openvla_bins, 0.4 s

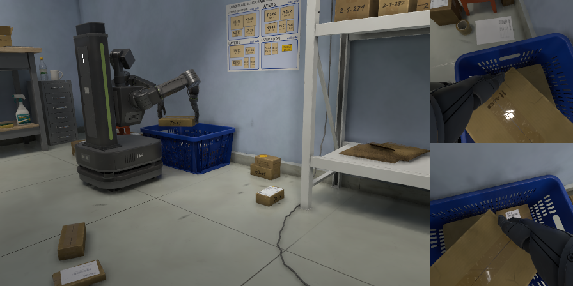R -187 -206 2340, -65 63 42, 74 65 17, 19, tips 50 78 70, 26 107 93, 4 113 100, -18 106 95, -39 91 81. L -345 -209 2373, 74 66 12, 63 -62 -46, 19, tips 50 -79 71, 27 -107 93, 5 -113 99, -17 -107 95, -38 -91 81. Base. Camera 673, -3 -97 -22

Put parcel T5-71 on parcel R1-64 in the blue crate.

134 123 158 130 177 139 13 128 128 128 128 128 128 128 128 128 128 129 128 128 128 128 146 116 185 130 176 138 10 128 128 128 128 128 128 128 128 128 128 128 128 128 128 128 128 128 128
